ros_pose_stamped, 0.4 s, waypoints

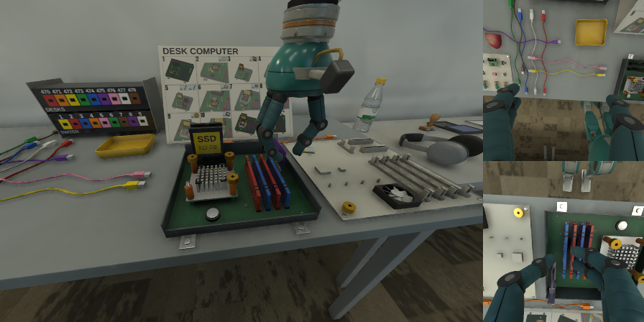R 426 -124 104, 1 0 -100, -9 100 0, 25, tips 0 -21 145, 12 20 146, -12 20 146. L 511 372 313, 0 1 -100, 0 -100 -1, 126, tips 0 75 145, 12 -74 147, -12 -74 147. Base. Head -8 33. Camera 196 -13 236, 83 -12 -54, -14 -99 0
right_pose: {position: {x: 0.4258, y: -0.1240, z: 0.1039}, orientation: {x: -0.047, y: 0.999, z: -0.002, w: 0.003}}
right_gripper: {position: 0.0245}
right_thumb: {thumb_x: 0.0000, thumb_y: -0.0214, thumb_z: 0.1453}
right_index: {index_x: 0.0115, index_y: 0.0201, index_z: 0.1464}
right_middle: {middle_x: -0.0115, middle_y: 0.0203, middle_z: 0.1462}
left_pose: {position: {x: 0.5113, y: 0.3716, z: 0.3132}, orientation: {x: -1.000, y: 0.001, z: -0.001, w: 0.003}}
left_gripper: {position: 0.1261}
left_thumb: {thumb_x: 0.0000, thumb_y: 0.0751, thumb_z: 0.1454}
left_index: {index_x: 0.0115, index_y: -0.0741, index_z: 0.1465}
left_middle: {middle_x: -0.0115, middle_y: -0.0741, middle_z: 0.1465}
base: {forward: 0.0000, left: 0.0000, turn_left: 0.000}
head: {pan: -0.141, tilt: 0.575}

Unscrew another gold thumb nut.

right_pose: {position: {x: 0.4736, y: -0.0459, z: 0.0996}, orientation: {x: 0.115, y: 0.993, z: 0.000, w: 0.004}}
right_gripper: {position: 0.0244}
right_thumb: {thumb_x: 0.0000, thumb_y: -0.0214, thumb_z: 0.1454}
right_index: {index_x: 0.0115, index_y: 0.0199, index_z: 0.1464}
right_middle: {middle_x: -0.0115, middle_y: 0.0209, middle_z: 0.1463}
left_pose: {position: {x: 0.5112, y: 0.3715, z: 0.3131}, orientation: {x: -1.000, y: 0.001, z: -0.001, w: 0.003}}
base: {forward: -0.0001, left: -0.0002, turn_left: 0.000}
